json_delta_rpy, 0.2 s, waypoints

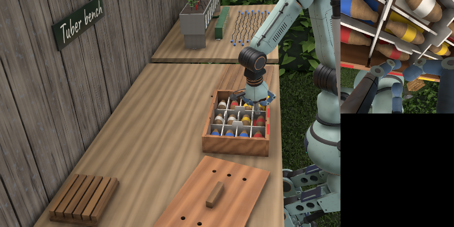R 218 160 88, -5 -26 -96, 13 -96 25, 9, tips 0 0 147, 17 9 109, -16 9 108. Base. Camera -30 1434 846, 38 -77 -50, -91 -40 -9

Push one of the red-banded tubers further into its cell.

{"arm": {"position": {"x": -19.0, "y": -4.8, "z": -18.8}, "rotation": {"roll": -2.1, "pitch": 2.8, "yaw": 2.8}, "thumb": {"thumb_x": 0.0, "thumb_y": 0.5, "thumb_z": 0.3}, "index": {"index_x": 0.4, "index_y": -0.2, "index_z": -0.2}, "middle": {"middle_x": -0.1, "middle_y": 0.0, "middle_z": -0.1}}, "base": {"forward": 0.0, "left": 0.1, "turn_left": 0.0}}
